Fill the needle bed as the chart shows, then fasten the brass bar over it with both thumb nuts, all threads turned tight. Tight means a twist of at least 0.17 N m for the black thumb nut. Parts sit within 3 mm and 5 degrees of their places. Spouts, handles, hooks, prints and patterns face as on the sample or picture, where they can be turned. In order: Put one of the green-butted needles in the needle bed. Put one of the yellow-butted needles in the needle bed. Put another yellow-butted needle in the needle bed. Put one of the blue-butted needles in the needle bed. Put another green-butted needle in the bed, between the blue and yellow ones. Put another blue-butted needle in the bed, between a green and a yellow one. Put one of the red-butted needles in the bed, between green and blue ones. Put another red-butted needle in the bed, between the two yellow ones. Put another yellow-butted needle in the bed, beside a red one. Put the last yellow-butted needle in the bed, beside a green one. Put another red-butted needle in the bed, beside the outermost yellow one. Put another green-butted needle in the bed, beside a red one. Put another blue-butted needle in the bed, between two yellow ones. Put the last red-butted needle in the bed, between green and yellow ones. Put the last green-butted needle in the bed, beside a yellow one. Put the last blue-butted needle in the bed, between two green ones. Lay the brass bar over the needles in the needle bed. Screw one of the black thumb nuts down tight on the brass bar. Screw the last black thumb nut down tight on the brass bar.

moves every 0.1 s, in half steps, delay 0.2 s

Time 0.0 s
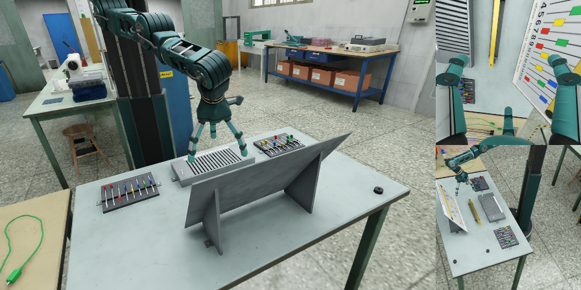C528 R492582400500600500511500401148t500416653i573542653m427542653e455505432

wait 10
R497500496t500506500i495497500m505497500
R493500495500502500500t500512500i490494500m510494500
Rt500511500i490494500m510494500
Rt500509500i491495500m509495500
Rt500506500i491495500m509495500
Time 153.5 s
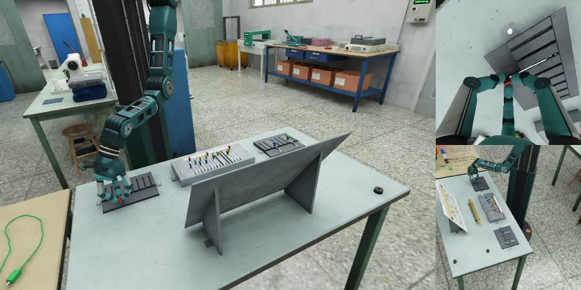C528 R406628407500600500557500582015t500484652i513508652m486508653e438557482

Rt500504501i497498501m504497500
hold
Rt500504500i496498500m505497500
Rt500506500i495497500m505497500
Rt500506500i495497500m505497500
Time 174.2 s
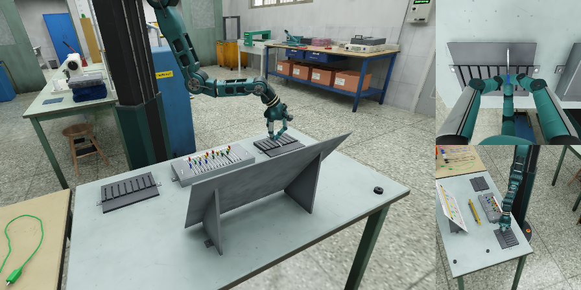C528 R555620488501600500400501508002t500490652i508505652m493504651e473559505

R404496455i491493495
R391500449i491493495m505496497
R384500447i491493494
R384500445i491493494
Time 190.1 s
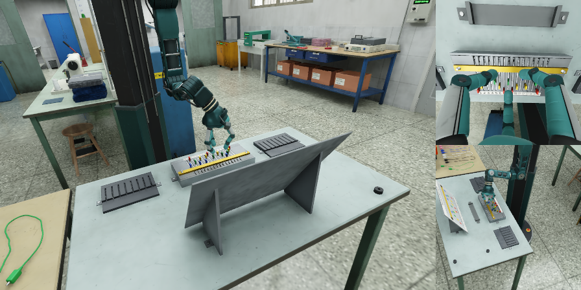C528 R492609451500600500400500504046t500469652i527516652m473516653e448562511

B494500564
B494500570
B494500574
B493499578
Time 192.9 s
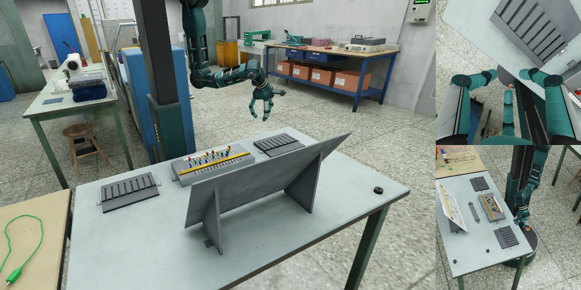C528 R547609521500600500420500440046t500469652i527516652m473516653e475562540

hold
hold
hold
hold
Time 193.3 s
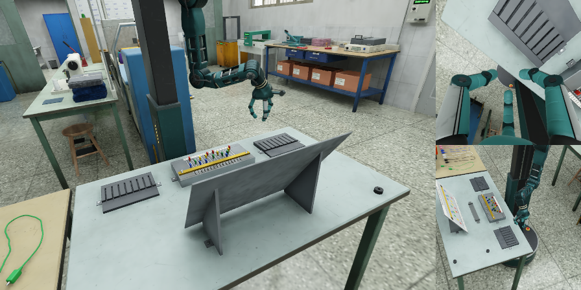C528 R547609521500600500420500441046t500469652i527516652m473516653e474562540

B500500500
hold
hold
hold
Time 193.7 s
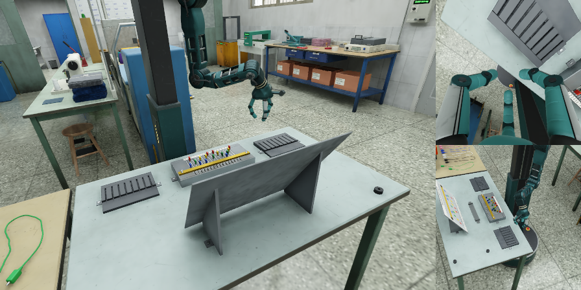C528 R546608521500600500419500441046t500469652i527516652m473516653e474562540

hold
R503498495498496498500
R508498486493492497500
R524496467484478493500
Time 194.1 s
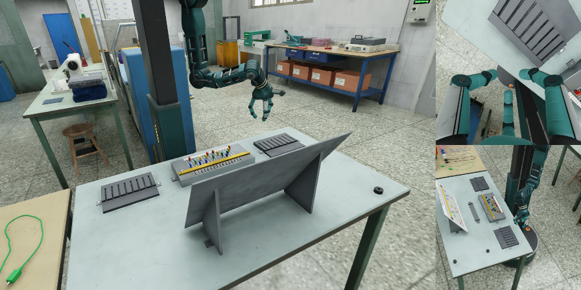C528 R546609521500600500420500440046t500469652i527516652m473516653e474562540

R541492447473462489500
R558490430463446487500
R570488420457436486500
R577484420453428487500
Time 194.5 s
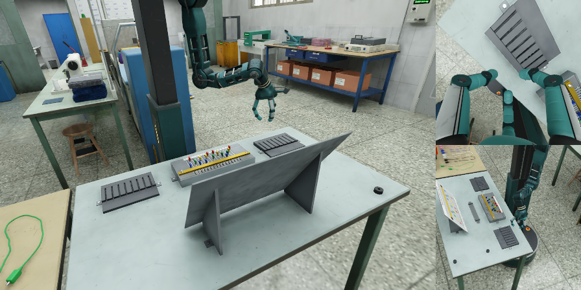C528 R553607512508599486433495426046t500469652i527516652m473516653e478562538

R578480426451426487500
R578474436451424489500
R575470445452424493500
R573466456452424495500
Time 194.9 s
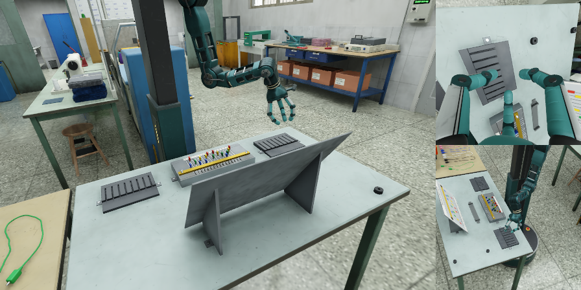C528 R569604495530588463476469408046t500469652i527516652m473516653e490561532

R572464462455422496500
R568466471455422500500
R563468478456422502500
R559472487456422504500
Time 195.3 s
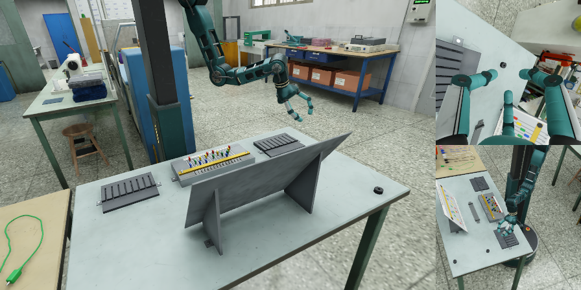C528 R585596485555573460524440424046t500469652i527516652m473516653e500557526

R555476492456422506500
R550480495457420508500
R544484498457420510500
R538490499458422514500
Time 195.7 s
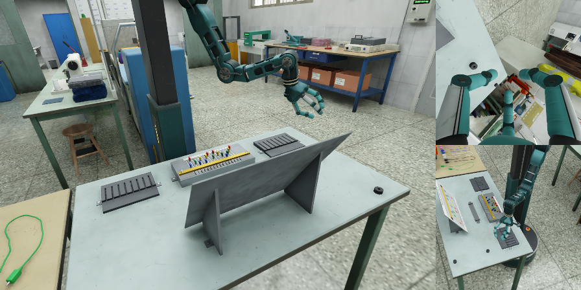C528 R598590482572565475558424470046t500469652i527516652m473516653e508553522

R533494500458422516500
R524498498459422518500
R518502497461422518500
R513504492461422522500
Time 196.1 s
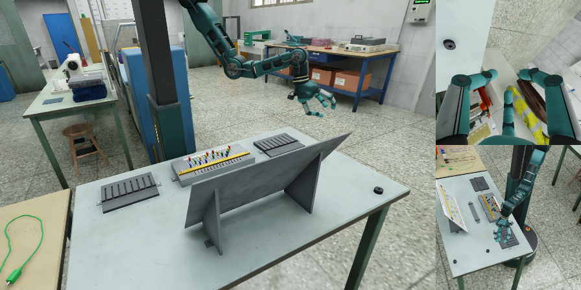C528 R606588482573568497565431531046t500469652i527516652m473516653e516549519

R506504487462422524500
R499506482462424525500
R493506475462424527500
R488500468463424529500
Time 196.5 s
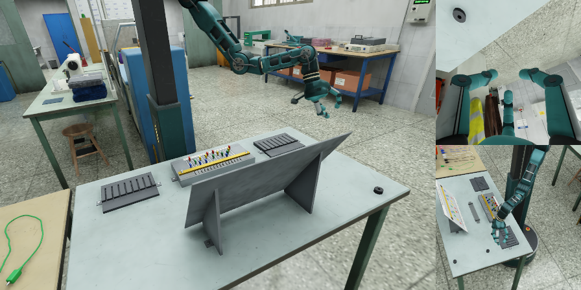C528 R607590481557581515542456579046t500469652i527516652m473516653e523543516

R482494461463426531500
R479490455464428535500
R478488449464430535500
R481488451469438532500
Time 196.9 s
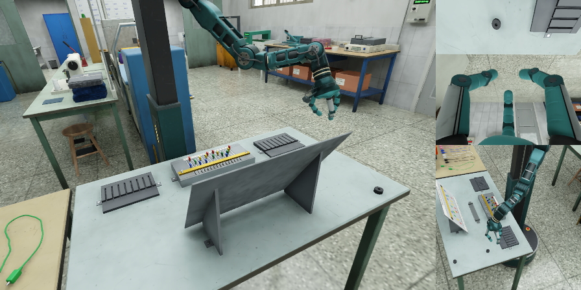C528 R603590472524596514493488599046t500469652i527516652m473516653e529536512

R482490457477450527500
R489492472485468517500
R493496485492484510500
hold
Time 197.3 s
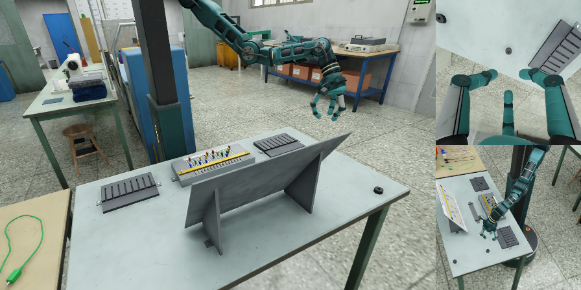C528 R599588463503600502460499592046t500469652i527516652m473516653e532532509

hold
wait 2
R500502500
R500508500e500508500
R500520500e500522500
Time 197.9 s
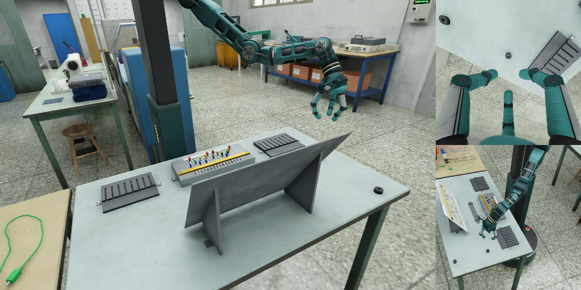C528 R599587462500600500456500590046t500469652i527516652m473516653e533532509

R500536500e500538500
R500548500e500546500
R500556500e500546500
R500554500e500544500
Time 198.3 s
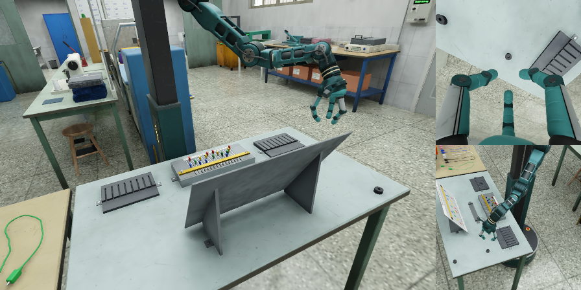C528 R599592462500600500456500590046t500469652i527516652m473516653e533536509

R500546500e500544500
R500542502500498500500e500544500
R500540502e500544500
R500542500e500544500
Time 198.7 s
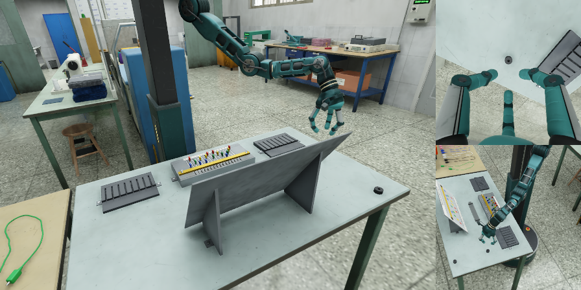C528 R599603462500600500456500590046t500469652i527516652m473516653e533545509

R500544500e500544500
R500542500e500544500
R500536500e500544500
R500524500e500536500
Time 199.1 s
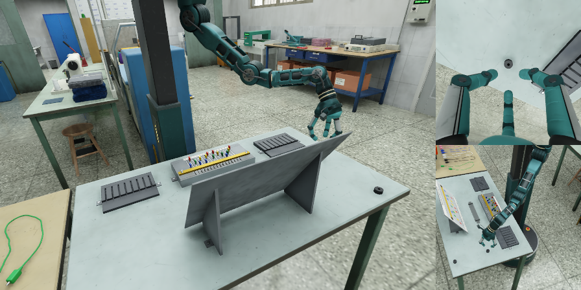C528 R599612462500600500456500590046t500469652i527516652m473516653e533555509

hold
hold
hold
hold
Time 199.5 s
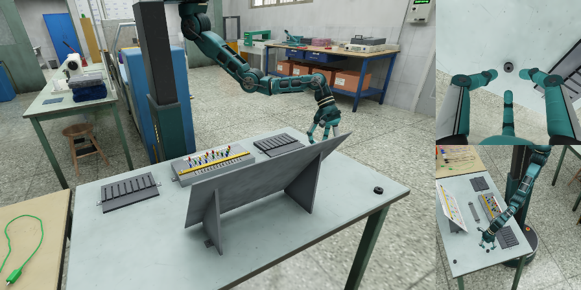C528 R599618462500600500456500590046t500469652i527516652m473516653e533562509

R500506500
R500512500
R500524502
R500536502
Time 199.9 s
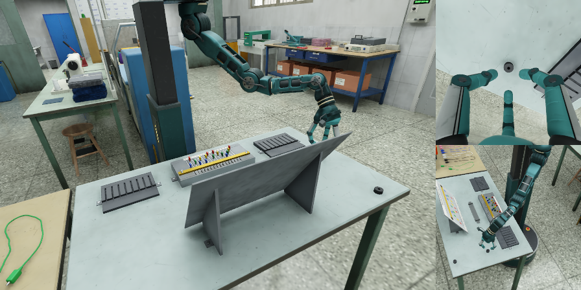C528 R599618462500600500456500590046t500469652i527516652m473516653e533562509

R500544502
R500542500
R500532500
R500518500
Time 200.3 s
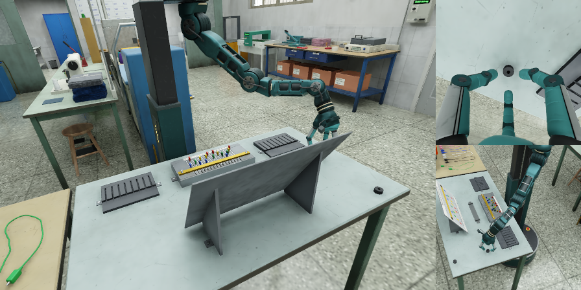C528 R599625462500600500456500590046t500469652i527516652m473516653e533561509

hold
hold
hold
hold
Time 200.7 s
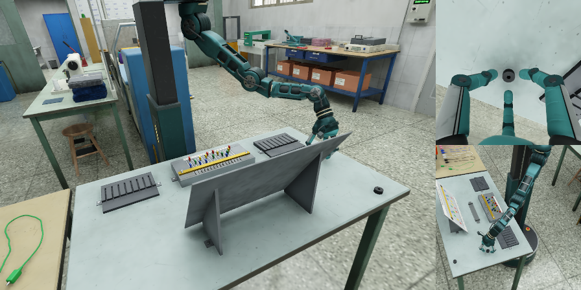C528 R599629462500600500456500590046t500469652i527516652m473516653e533560509

R498510498t500505500i496498500m505497500
R497518496
R498522498t500505500i496498500
R500518500t500505500i496498500m505497500
R500510500t500505500i496498500m505497500
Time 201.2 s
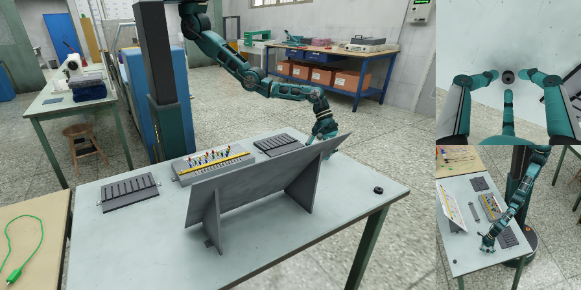C528 R598631462500600500456500590040t500473652i525514652m476514653e534560508

Rt500505500i496498500m505497500
Rt500505500i496498500m505497500
Rt500505500i496498500m505497500
Rt500505500i496498500m505497500
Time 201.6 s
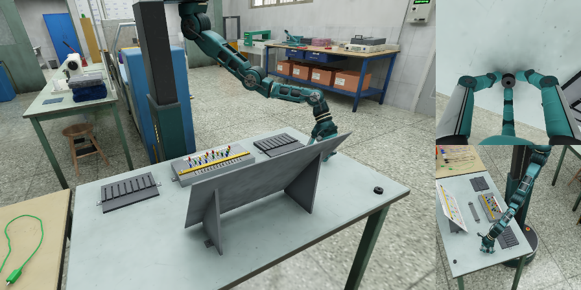C528 R598633462500600500456500590029t500478652i521512652m481511653e534559508

Rt500501499i498499499m503498498
R498496500t500505498i493496497m507496496
R498486498t500508495i489494494m512493493
R494460499t500510495i488493493m513493493
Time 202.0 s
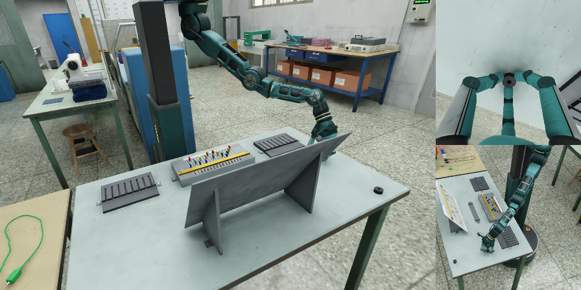C528 R598633462500600500456500590024t500481653i519511653m483510654e534559508

R482440501500502500500i488493494
R456434502t500509496
R427438504500502500500
R401456504500504500500
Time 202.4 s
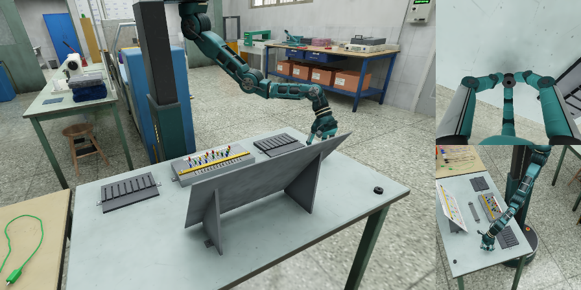C528 R597626462500600500456500590021t500482652i517510652m484509652e531564509

R385476505500504502500
R375492505502506502500
R373498506502506502500
R373502506500506502500
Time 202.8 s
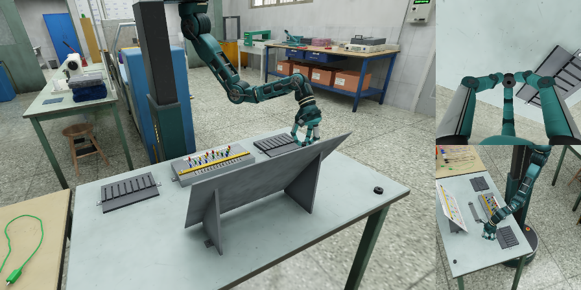C528 R578616463501600499458501591021t500482652i517510652m484509652e516577513

R373502506500504502500
R373502506500504502500
R375500505500506502500
R387502505
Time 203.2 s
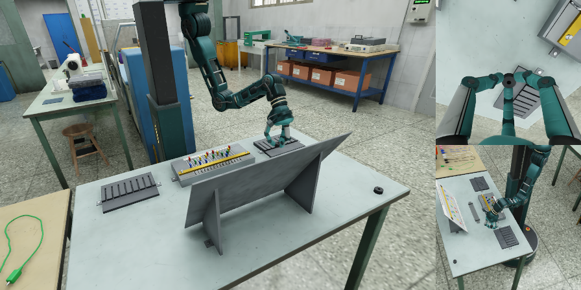C528 R551616464501600500462501592021t500482652i517510652m484509652e498586520

R401504506500504502500
R431510503
R460516502
R484516501
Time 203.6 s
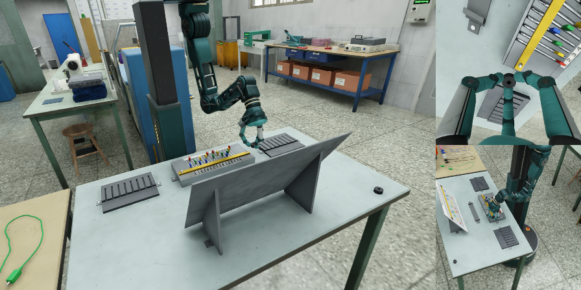C528 R527616466501600500465500594021t500482652i517510652m484509652e485591527

R496510499
R500506500
R500502500
hold
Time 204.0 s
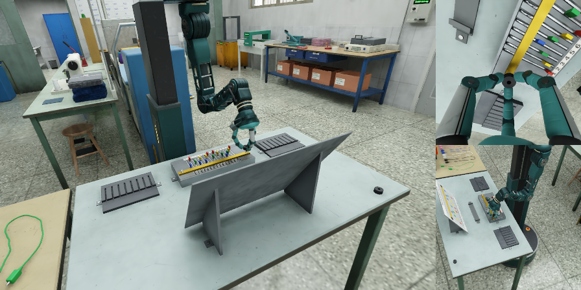C528 R522619466500600500465500594021t500482652i517510652m484509652e481592530

hold
R500502500
R500506498
R500508498
R500508498
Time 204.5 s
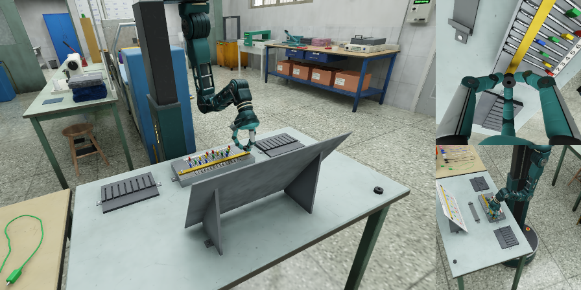C528 R522619466500600500465500594021t500482652i517510652m484509652e481592531

R500508500
R498510500
R498508500
R500504500
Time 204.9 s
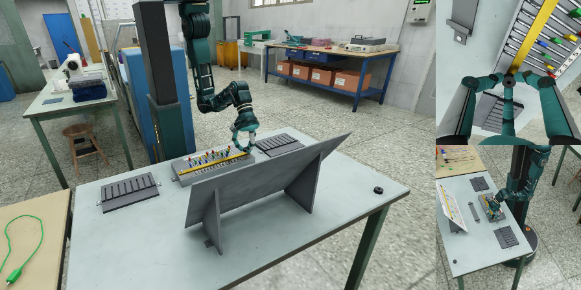C528 R522621466500600500465500594021t500482652i517510652m484509652e481592531

hold
hold
R498502498500522500500
R498502498500542500500
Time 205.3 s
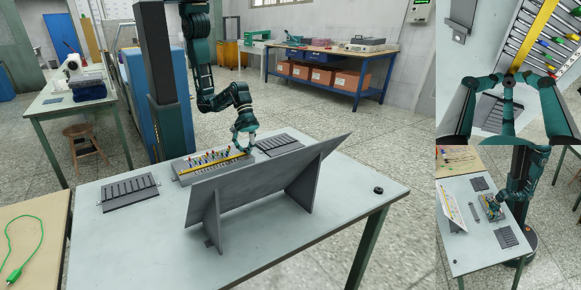C528 R522622466500600500465500594021t500482652i517510652m484509652e481592531

R498502498500552500500
R498502498500552500500
R498502498500552500500
R498502498500548500500
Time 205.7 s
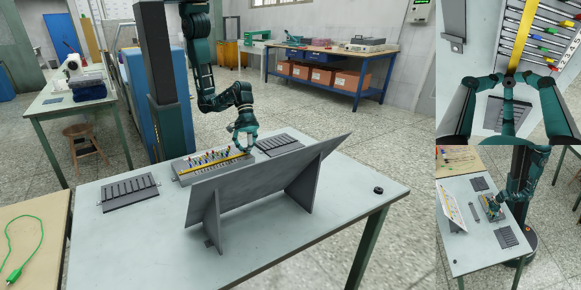C528 R522622466500600500488500599021t500482652i517510652m484509652e482591530

R498502498500532500500
hold
hold
R500502510t500506497i492495496m509494495
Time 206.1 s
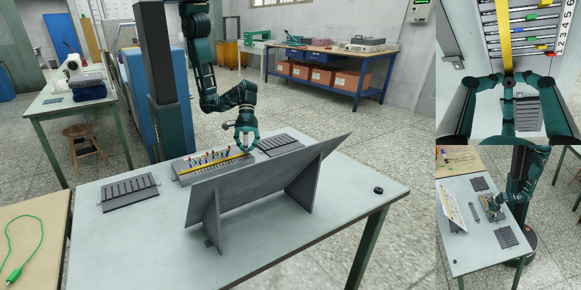C528 R522622466501600499519500598021t500482652i517510652m484509652e485591528

R500502520t500502499i497498499m503498499
R491502526502500502500t500501500i501500500m499500500
R481502530t500501499i502501500m498501500
R480504536i504502501m498501500
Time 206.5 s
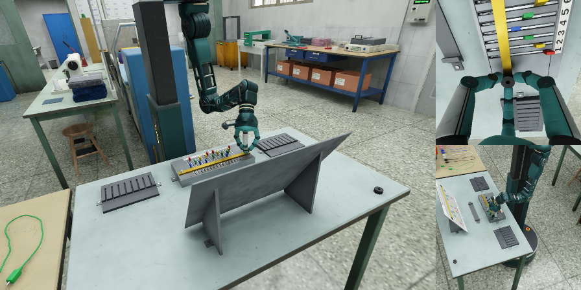C528 R522622467501600499521501598022t500479652i516509651m485509652e484591529

R489504541t500504498i504502501m498501500
R505502540t500502498i505503501m495503501
R518500533t500500498i503502500m495503500
R531500523t500498499
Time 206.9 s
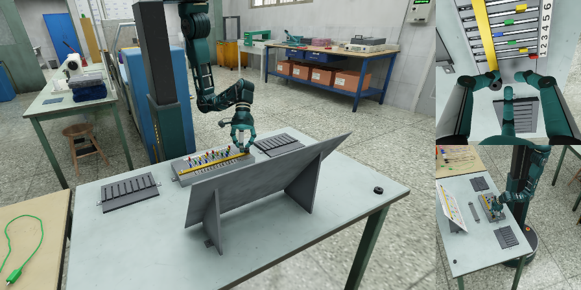C528 R518622473500600500521500598028t500475653i519511652m482510652e481592533

R538500509t500497500i501501500
R537500491
R530500474t500496501
R516500464
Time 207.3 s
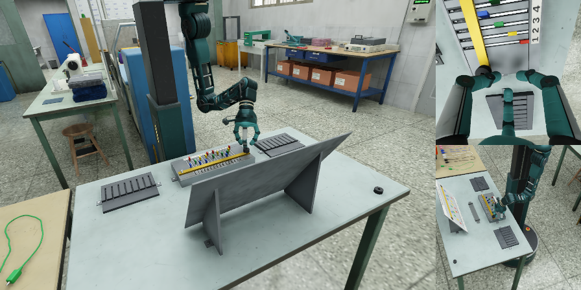C528 R523622478500600500521500598034t500476651i522513652m478513652e481592534

R499500464t500494502
R483502466
R473500475t500493503
R465500488
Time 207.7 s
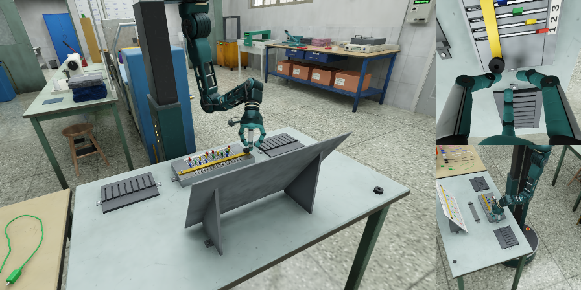C528 R527622472500600500520500598034t500477651i522513652m477513652e486591530

R465502500
R470500512t500502500
R477500521
R489500529t500504499
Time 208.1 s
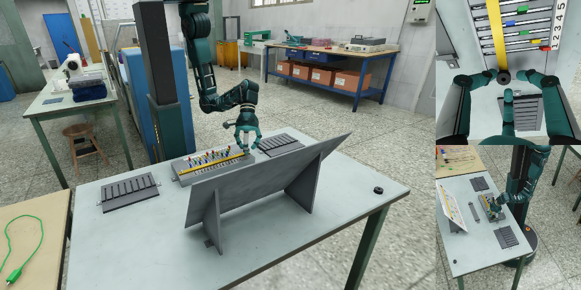C528 R522622469500600500520500598039t500469654i522513652m477513652e484591530

R498502533t500505499
R512500532t500506498
R526500530t500507498
R537500515
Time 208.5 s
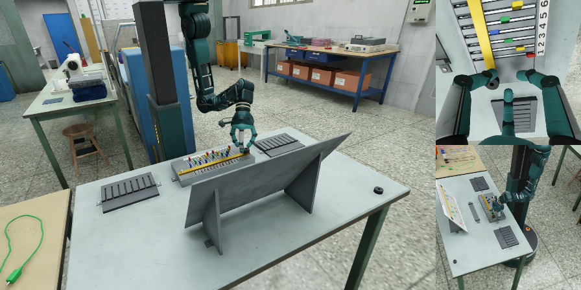C528 R518622474500600500521500598039t500469654i522513652m477513652e480592534

R542500496t500503499
R532500478
R518500468t500499500
R502500465t500497501
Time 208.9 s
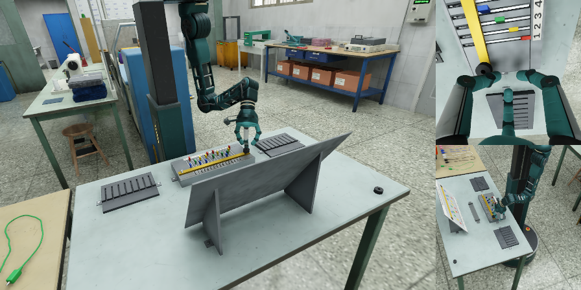C528 R525622477500600500521500598034t500477652i522513652m477513652e482592533

R490500467t500494502
R477500474t500493502
R468500482t500492502
R460502495t500496501
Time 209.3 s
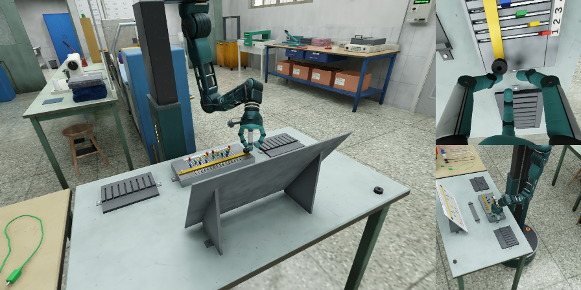C528 R527622471500600500520500598033t500479651i522513652m477513652e486591529

R463502509
R473500521
R485500527t500502500
R496502533t500504499
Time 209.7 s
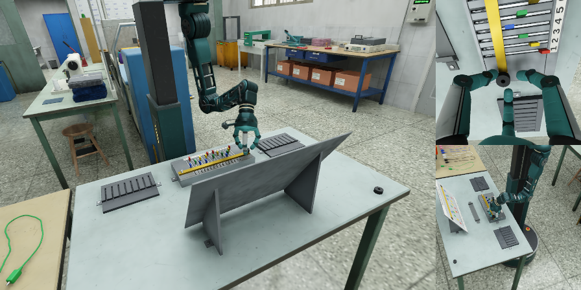C528 R521622469500600500520500598039t500470653i522513652m477513652e483591531

R506502533
R522500530t500507498
R535500522t500506499
R543500502t500504499
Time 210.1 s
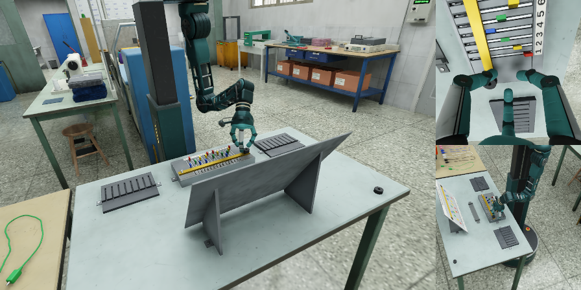C528 R518623475500600500521500598039t500470653i522513652m477513652e480592535

R540500484t500501500
R523500471t500499500
R507500464t500498501
R491500465t500496501
